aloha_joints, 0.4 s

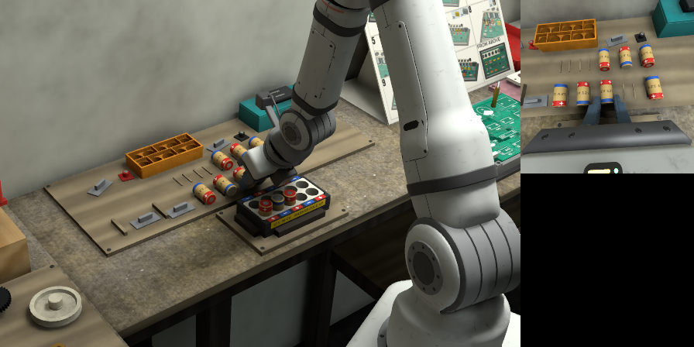R joints 32 32 133 -19 -20 8, 499 -249 17, 54 -21 -82, -36 -93 0, 24. Torso joints 463. Camera -92 792 848, 40 -72 -56, -86 -51 5
[0.565, 0.552, 2.318, -0.330, -0.351, 0.144, 0.22, 0.463]

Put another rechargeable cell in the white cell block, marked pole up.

[0.563, 0.541, 2.319, -0.336, -0.342, 0.152, 0.10, 0.463]
